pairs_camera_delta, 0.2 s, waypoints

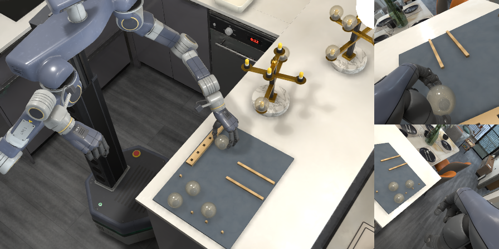R -280 84 1463, 7 59 80, 93 24 -26, 24, tips 15 20 125, 15 74 126, 6 44 75, -10 40 66, -21 40 59. L 143 65 1889, -10 76 64, -80 -44 40, 54, tips 15 -10 124, 24 -79 126, 6 -79 126, -10 -41 57, -22 -40 52. Base. Camera 1614, -8 -59 -80

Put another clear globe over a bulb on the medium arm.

R: position x=+0 y=+0 z=+0 rotation rx=+0.0 ry=+0.1 rz=+0.0 thumb thumb_x=+1 thumb_y=+1 thumb_z=+0 index index_x=-1 index_y=+0 index_z=+0 middle middle_x=+0 middle_y=+0 middle_z=+0 ring ring_x=+0 ring_y=-1 ring_z=+0 little little_x=+0 little_y=+0 little_z=+0 | L: position x=+4 y=-26 z=-30 rotation rx=-0.5 ry=-0.7 rz=-0.6 grip=-15 thumb thumb_x=+1 thumb_y=-15 thumb_z=-1 index index_x=-1 index_y=+8 index_z=-1 middle middle_x=+0 middle_y=+8 middle_z=-1 ring ring_x=+0 ring_y=+0 ring_z=+0 little little_x=+0 little_y=+0 little_z=+0 | base forward=+0 left=+0 turn_left=+0.0
